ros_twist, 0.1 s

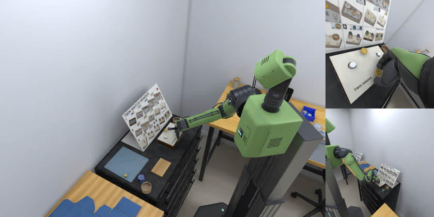R 287 -455 946, 0 0 -100, -18 -98 0, 34, tips 14 22 124, 24 72 125, 6 71 125, -10 40 65. Base. Camera 614 612 2147, -15 -74 -66, -98 19 2

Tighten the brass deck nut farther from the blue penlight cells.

twist: {linear: {x: 0.000, y: 0.000, z: 0.000}, angular: {x: 0.00, y: 0.00, z: 0.00}}
gripper: {position: 0.036}
thumb: {thumb_x: 0.000, thumb_y: 0.000, thumb_z: 0.000}
index: {index_x: 0.000, index_y: 0.000, index_z: 0.000}
middle: {middle_x: 0.000, middle_y: 0.000, middle_z: 0.000}
ring: {ring_x: 0.000, ring_y: 0.000, ring_z: 0.000}
cmd_vel: {linear: {x: 0.000, y: 0.000}, angular: {z: 0.00}}
